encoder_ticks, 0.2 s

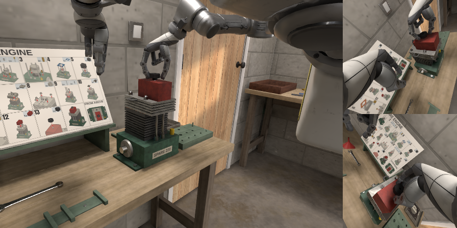R joints 85 51 -76 123 58 -71 72, 612 -28 321, -1 -1 -100, 91 43 -1, 34, tips 15 26 134, 27 77 136, 7 77 135, -11 47 60. L joints 83 78 -75 129 75 -53 43, 594 193 351, 0 -1 -100, -82 58 0, 11, tips 15 -31 134, 17 -70 136, 7 -47 80, -11 -44 71. Torso joints 702. Base. Camera 42 512 422, 64 -71 -29, -73 -68 6
3015,2623,1181,3444,2708,1245,2862,34,15,26,134,27,77,136,7,77,135,-11,47,60,2991,2938,1195,3520,2901,1446,2532,11,15,-31,134,17,-70,136,7,-47,80,-11,-44,71,702,0,0,2048

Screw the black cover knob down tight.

3007,2663,1203,3395,2891,1429,2450,42,14,22,134,26,81,135,7,80,135,-11,44,67,2991,2937,1195,3519,2902,1446,2532,12,15,-31,134,17,-70,136,7,-47,80,-11,-44,71,702,0,0,2048
